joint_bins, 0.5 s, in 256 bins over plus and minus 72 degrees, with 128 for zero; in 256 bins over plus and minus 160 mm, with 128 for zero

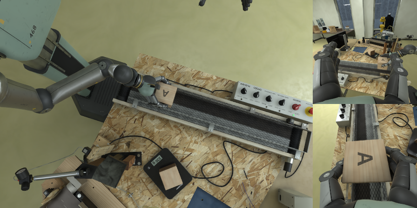R joints -4 3 -46 102 50 -45 84, 525 -32 194, 76 1 -65, 1 -100 -1, 83, tips 0 -49 145, 23 52 147, 0 52 147, -23 52 147. L joints 64 63 -76 73 -20 68 140, 630 277 489, 20 -98 -7, -97 -19 -13, 126, tips 0 76 145, 23 -74 147, 0 -74 147, -23 -74 147. Torso joints 931. Camera 545 -212 1149, -5 13 -99, 95 30 -1

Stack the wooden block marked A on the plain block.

128 128 129 130 130 127 126 138 128 128 128 128 128 128 128 128 128 128 128 128 128 128 128 128 128 128 128 255 128 128 128 128 128 128 128 128 128 128 128 128 128
